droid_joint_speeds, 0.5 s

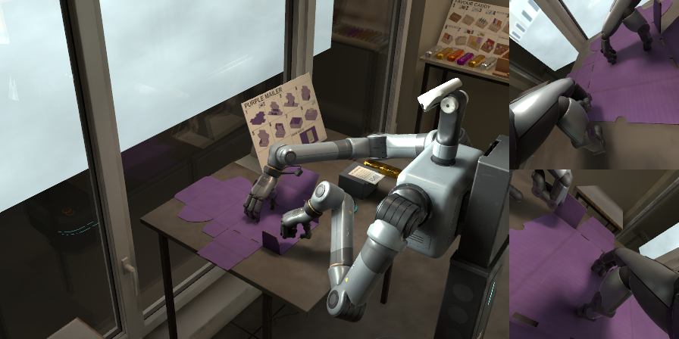R joints 64 22 -57 72 84 -61 -35, 614 81 18, 1 1 -100, 8 100 1, 73, tips 16 0 123, 28 90 125, 6 89 124, -17 92 121. L joints 8 29 -41 134 -10 -109 73, 439 156 33, 1 0 -100, -87 -49 -1, 11, tips 17 -15 108, 25 -42 64, 6 -44 75, -13 -40 67. Torso joints 577. Camera -403 1477 1263, 51 -68 -53, -80 -60 0

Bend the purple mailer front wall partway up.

[0.00, 0.00, 0.00, 0.00, 0.00, 0.00, 0.00, 0.26, 0.000, 0.000, 0.000, 0.000, 0.000, 0.000, 0.000, 0.000, 0.000, 0.000, 0.000, 0.000, -0.07, 0.02, -0.04, -0.07, -0.05, 0.13, 0.05, 0.89, 0.000, 0.000, 0.000, 0.000, 0.000, 0.000, 0.000, 0.000, 0.000, 0.000, 0.000, 0.000, 0.000]
